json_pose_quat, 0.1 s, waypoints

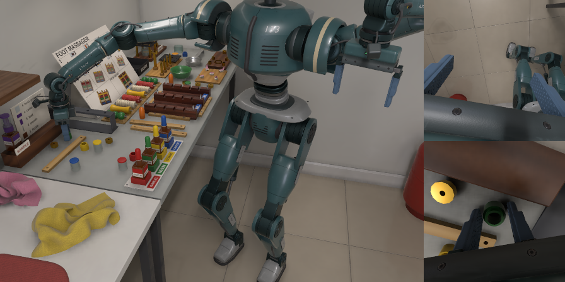R 495 -560 16, 0 -1 -100, -63 -78 0, 36. L 305 396 373, 0 0 -100, 0 -100 0, 110. Base. Camera 1174 567 753, -70 -48 -53, -57 82 1
{"right": {"position": [0.495, -0.560, 0.016], "rotation": [0.003, 0.943, -0.332, 0.002], "gripper": 0.036}, "left": {"position": [0.305, 0.396, 0.373], "rotation": [0.000, -1.000, 0.000, 0.000], "gripper": 0.110}, "base": [0.000, 0.000, 0.000]}

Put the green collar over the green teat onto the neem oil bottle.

{"right": {"position": [0.495, -0.560, 0.017], "gripper": 0.025}}
